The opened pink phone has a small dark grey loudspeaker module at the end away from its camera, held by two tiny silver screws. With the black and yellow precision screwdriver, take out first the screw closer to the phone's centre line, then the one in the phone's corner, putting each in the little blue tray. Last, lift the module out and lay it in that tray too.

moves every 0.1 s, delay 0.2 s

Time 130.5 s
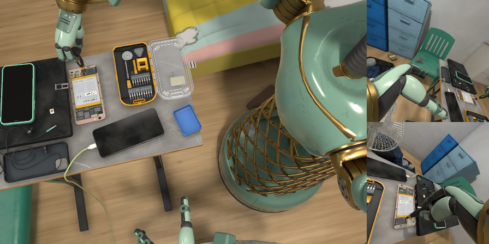C573 R442687344495600498451495413005t512531604i520549605m505548605e508643376 L494664252462545581578468554080t513510603i518411604m503411605e573607242

R503499499498535500500
R502500497498541500500e510466484
R503501497497545500500
R503500499497548500500
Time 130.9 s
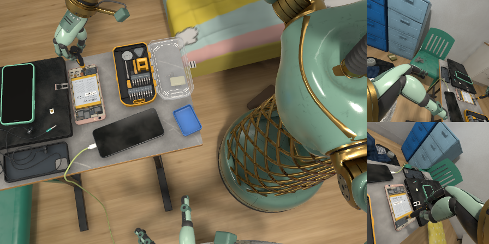C573 R442687344494600499416494447005t512531604i520549605m505548605e514630377 L494663252462545581578468554080t513510603i518411604m503411605e573607242

R501498502497550500500
R500498501497550500500
R500500500498550500500
R500501500498550500500
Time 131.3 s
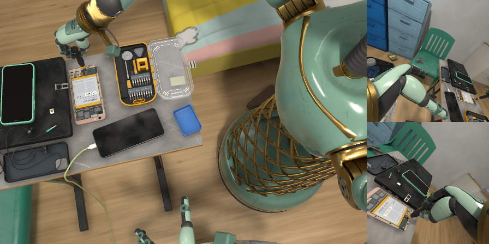C573 R443687344493600499402493517005t512531604i520549605m505548605e518620349 L494664252462545581578468554080t513510603i518411604m503411605e573607242

R501502499498536500500
R502504498499516500500
hold
hold
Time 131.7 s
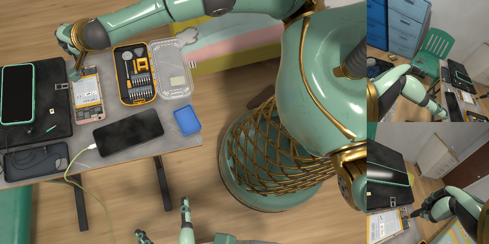C573 R442687343493600501429494570005t512531604i520549605m505548605e516628337 L494664251462545581578468554080t513510603i518411604m503411605e573607242

R502501501
hold
hold
hold
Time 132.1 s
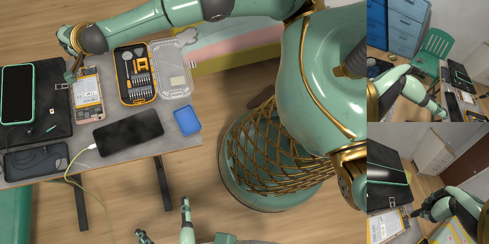C573 R442688343493600501430494571005t512531604i520549605m505548605e516628337 L494663252462545581578468554080t513510603i518411604m503411605e573607242

hold
hold
R501501502
hold
R502500501
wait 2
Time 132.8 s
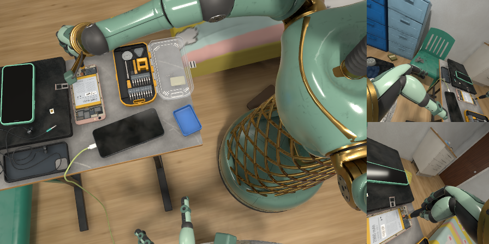C573 R442688343493600501429494571005t512531604i520549605m505548605e515628337 L494664252462545581578468554080t513510603i518411604m503411605e573607242

R501500501
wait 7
R501501501
R501502501
R501503501
R501503501500499500500
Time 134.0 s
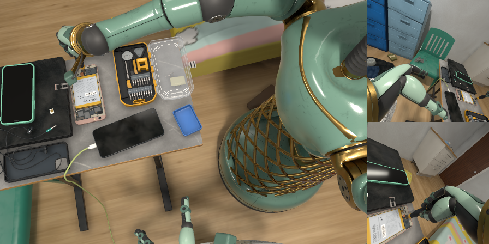C573 R442688343493600501429494571005t512531604i520549605m505548605e515629337 L494664251462545581578468554080t513510603i518411604m503411605e573607242

R501503502500493500500
R501503502500485500500e501492511
R501502502501476500500
R501502501501469500500
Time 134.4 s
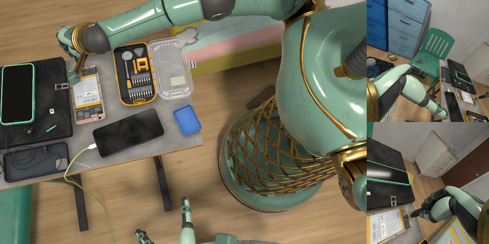C573 R442688343492600501422494562005t512531604i520549605m505548605e516627339 L494663251462545581578468554080t513510603i518411604m503411605e573607242

R502502501501466500500
R502502501501465500500
R501503501501465500500
R501503501501465500500
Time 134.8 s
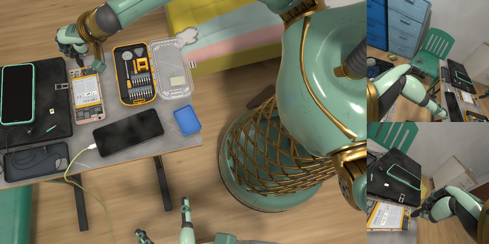C573 R442688343492600499402493517005t512531604i520549605m505548605e517621351 L494663251462545581578468554080t513510603i518411604m503411605e572607242

R501503501502466500500
R500503502502466500500t500509497i499493497m501497499
R500502502501465500500
R500502503501467500500
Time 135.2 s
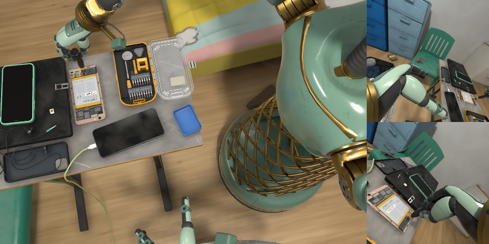C573 R442689343493600498406493466005t512531604i520549605m505548605e514628373 L494663252462545581578468554080t513510603i518411604m503411605e572607242

R501502503501473501500
R502501502500480501500
R502500501500489500500
R501498501
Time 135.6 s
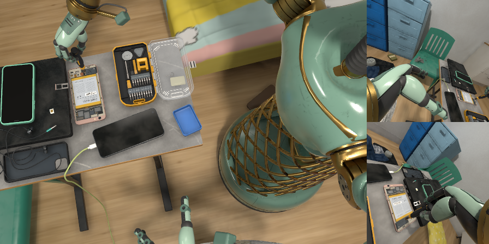C573 R442688344493600497428493431005t511531604i520548604m506548605e511640381 L494663252462545581578468554080t513510603i518411604m503411605e572607242

R502497500
R502496500t502509497
R502496500
hold
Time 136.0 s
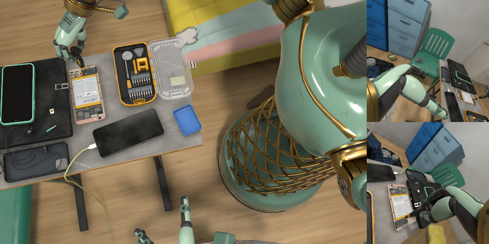C573 R442688344494600497430493429005t511531604i520548604m506548605e511640381 L494664252462545581578468554080t513510603i518411604m503411605e573607242

hold
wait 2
Rt503510497i498495498
R502500499
hold
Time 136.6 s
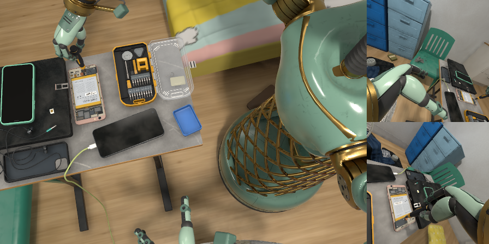C573 R442687344494600497430493429005t511531604i520548604m506548605e511640381 L494663252462545581578468554080t513510603i518411604m503411605e573607242

hold
hold
R503489500499501500500
R504481500498502499500
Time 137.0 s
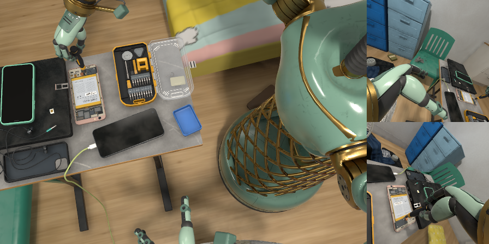C573 R442687344494600497430493429005t512531604i519549605m506548605e511640380 L494663252462545581578468554080t513510603i518411604m503411605e573607242

R506489499494505496500
R508500499490509494500
R509505499488510493500
R510506499488510492500
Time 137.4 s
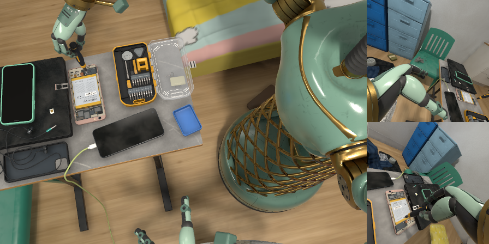C573 R444683343499599488424491436005t512531604i519549605m506548605e513638382 L494663252462545581578468554080t513510603i518411604m503411605e573607242

R511507500488511492500
R511506500488511492500
R510506499487511492500
R510507499488511492500
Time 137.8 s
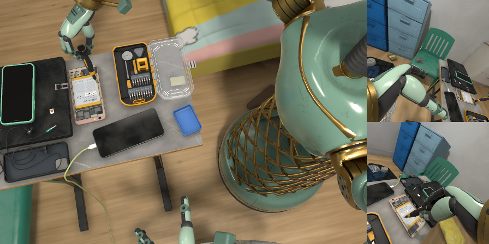C573 R448686342507595469413490451005t512531604i519549605m506548605e515639388 L494663252462545581578468554080t513510603i518411604m503411605e573607242

R510506499488511492500
R511506499488511492500
R511507499488510493500
R510507499489509493500
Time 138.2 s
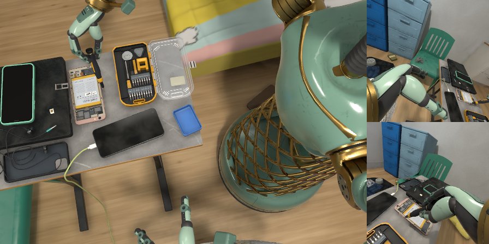C573 R452689341511586450405494469005t513531604i519549605m506548605e518641393 L494663252462545581578468554080t513510603i518411604m503411605e573607242

R507509499492507494500
R505512499495505497500
R504515499497503499500
R503514500
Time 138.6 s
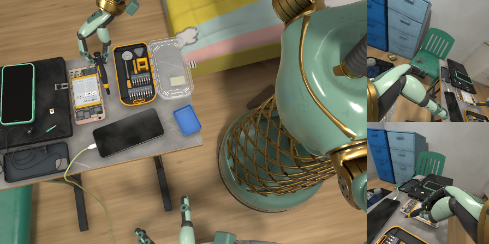C573 R455693341511578438402498480005t513531604i519549605m506548605e520644396 L494663252462545581578468554080t513510603i518411604m503411605e573607242

R502508500
hold
hold
hold
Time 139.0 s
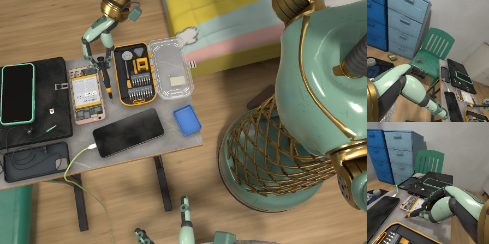C573 R455697341511577437402498481005t513531604i519549605m506548605e520646396 L494663252462545581578468554080t513510603i518411604m503411605e573607242

hold
Ri499495499m499496498
R501499499
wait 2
R499507506502499499500t501508497
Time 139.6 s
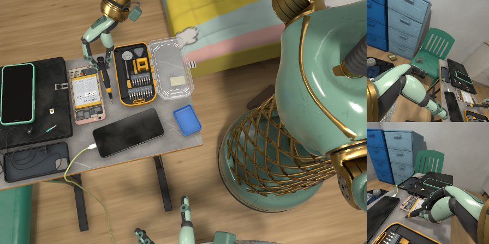C573 R455697341511577437402498481005t513531604i519550605m505548605e520646396 L494663252462545581578468554080t513510603i518411604m503411605e573607242

R497514512505499499500t500506498i500495499m500497499
R498515510509499501500t500505499i500496499m500498499
R500513506512499502500t500504499
R500510504514500503500e495491491
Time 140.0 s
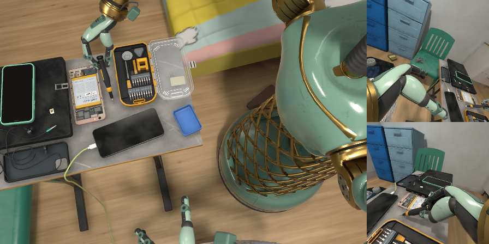C573 R454701344512580441402500480005t513531604i520549605m505548605e519647395 L494663252462545581578468554080t513510603i518411604m503411605e573607242

R500509503515500503500i499497499e494488488
R501509502514500503500t500504499i499498499e492484483
R501509501514500503500m501498499
R501508501513500503500
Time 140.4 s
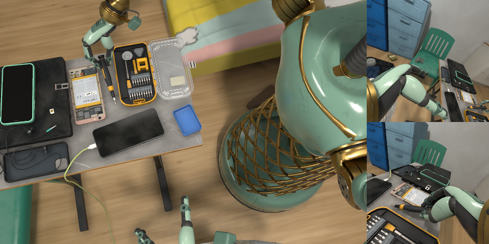C573 R454706347509591459402501479007t512529605i520549605m505549606e516641390 L494663252462545581578468554080t513510603i518411604m503411605e573607242

R501507501511500502500i500499500
R501505501508500502500m500495498
R502505500506500502500
R502505500505500501500
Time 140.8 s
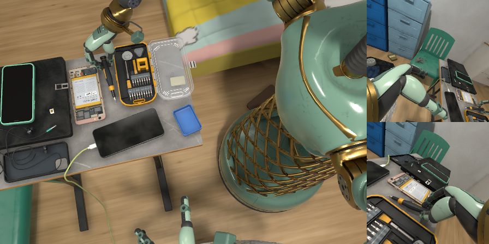C573 R453710348506597476402501479008t512529605i520549605m506550606e514635382 L494664252462545581578468554080t513510603i518411604m503411605e573607242

R501505500505500501500t501505499m499496498
R501505500505500501500
R501505500505500501500
R501503500
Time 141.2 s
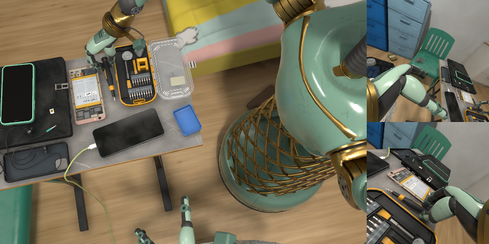C573 R453712348504599483402500479009t512528605i520549605m506550606e512632376 L494663252462545581578468554080t513510603i518411604m503411605e573607242

hold
hold
hold
hold
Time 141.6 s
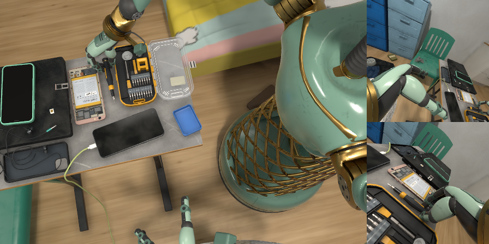C573 R453713348503599487402500479009t512528605i520549605m505550606e512632374 L494663252462545581578468554080t513510603i518411604m503411605e573607242

R501501500
R501501501
hold
hold
R501501500t501505499i500499500m500498499
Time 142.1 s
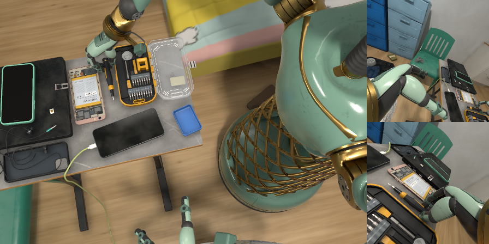C573 R453713348503599487402500479009t512528605i520549605m505549606e512632374 L494663252462545581578468554080t513510603i518411604m503411605e573607242

Rt500502500i500499500m500499500
Rt500499500i500501500m500501500
Rt500498500i500502500m500503500
Rt500497500i500504500m500504500
